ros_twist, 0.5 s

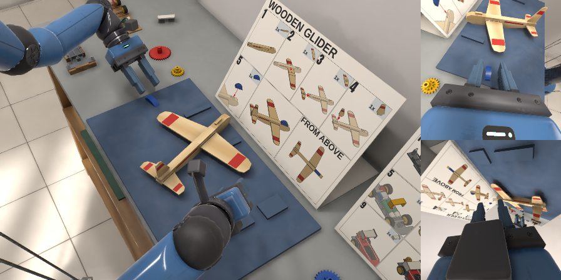R 495 -63 130, 65 50 -57, -76 33 -57, 31. L 516 362 64, 16 -80 -57, -98 -20 0, 34. Base. Camera 217 -419 811, 35 55 -76, 85 -53 0

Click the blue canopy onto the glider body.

right_twist: {linear: {x: 0.003, y: -0.008, z: 0.003}, angular: {x: -0.01, y: 0.01, z: -0.02}}
right_gripper: {position: 0.031}
left_twist: {linear: {x: 0.000, y: 0.000, z: -0.004}, angular: {x: 0.01, y: 0.01, z: 0.00}}
left_gripper: {position: 0.034}
cmd_vel: {linear: {x: 0.000, y: 0.000}, angular: {z: 0.000}}
